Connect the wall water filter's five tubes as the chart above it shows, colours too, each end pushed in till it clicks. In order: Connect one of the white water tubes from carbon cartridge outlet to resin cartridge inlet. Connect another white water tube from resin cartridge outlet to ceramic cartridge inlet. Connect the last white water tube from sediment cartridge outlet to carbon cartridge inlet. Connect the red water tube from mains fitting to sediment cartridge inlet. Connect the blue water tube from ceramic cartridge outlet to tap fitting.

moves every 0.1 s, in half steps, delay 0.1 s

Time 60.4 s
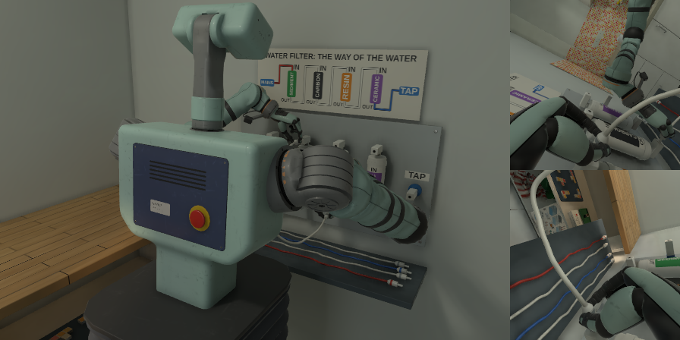C516 R559625555532590530414514550003t514529604i513551606m506538552e586591464 L533568572539592508418531548003t512472605i513449605m506462552e438569560

Lt503484495i502513496
Lt503483494i502514495
Li502513495
Lt502484495i502514495
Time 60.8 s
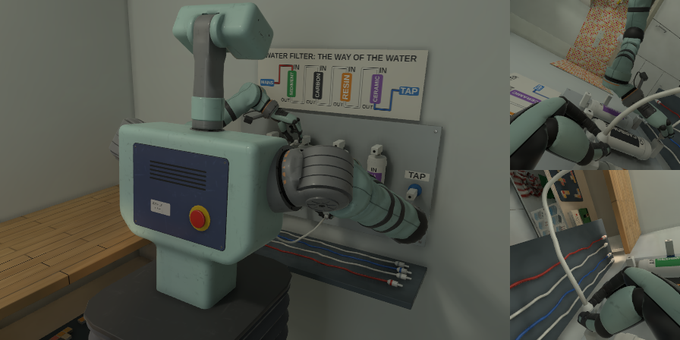C516 R559625556532590530414514550003t515528604i513551605m506538552e586591464 L533568572539592508418531548003t512471605i513448605m506462552e438569560

hold
hold
hold
Rt499513495
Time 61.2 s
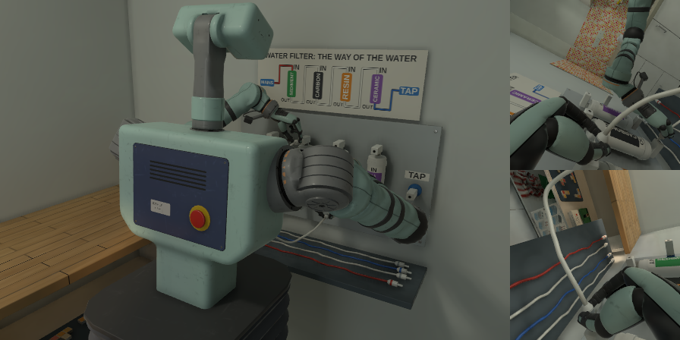C516 R559625556532590530414514550003t515528604i513551605m506538552e586591464 L533568572539592508418531548003t512471605i513448605m506462552e438569560

hold
R500498500500496500500 L501494497502502499500
R503496501498490501500 L501492497504504495500
R504496502497490502500t500514495 L502492499504504495500
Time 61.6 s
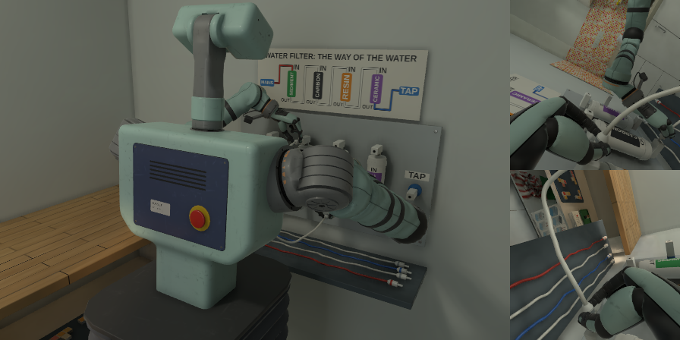C516 R559625556531590531413514547003t514528604i513551605m506538552e586591464 L533568572539592508418531549003t512471605i513448605m506462552e438569560

R506498506497492502500t500517494i503483494 L505496504503504498500
R507498512t500520492i504480491 L507498508t501482493i503516494
R511496515500498500500t499522491i505477490 L509498511502500499500t500479491i503519492
R513498515t497524489i505473487 L508498514t499476490i504522491
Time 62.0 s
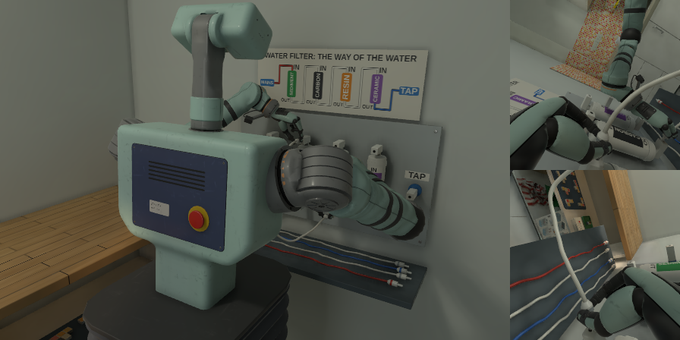C516 R559625557528591530411514543002t518530603i513551605m506538552e586590466 L534567572541591509420531552003t515471605i513448605m506462552e439569560

R514500517t496526487i506471485 L510498517t499474488i505525488
R514500517t494525487i506470484 L512500516t499472486i506528486
Rt496524488 Lt498471485i506529485
L508504514t496471485
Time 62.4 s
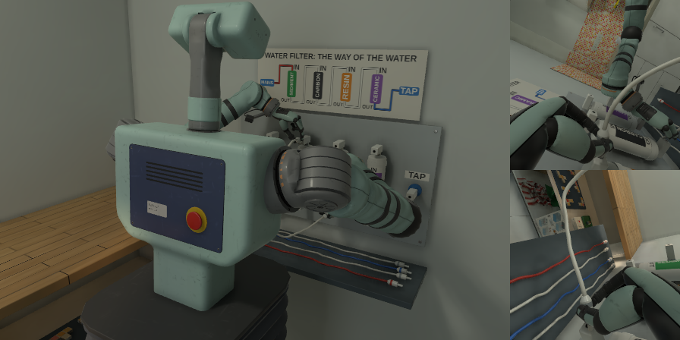C516 R560625558528591530410514542000t523533602i513552606m506538552e584589468 L535567573542590509421531552001t519469604i513448605m506462552e441568560

hold
Rt491521490 Lt493473486i506530484
R506500506
hold
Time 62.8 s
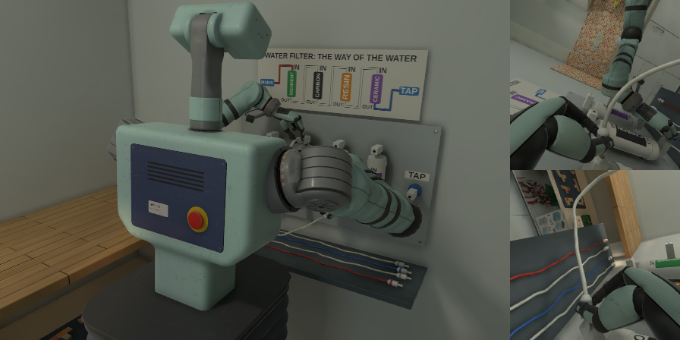C516 R560625559529591531411514543000t525534602i513552606m506538552e585589468 L535567574542590509421531552001t520468604i513448605m506462552e441568560

hold
Lt491473486
hold
hold
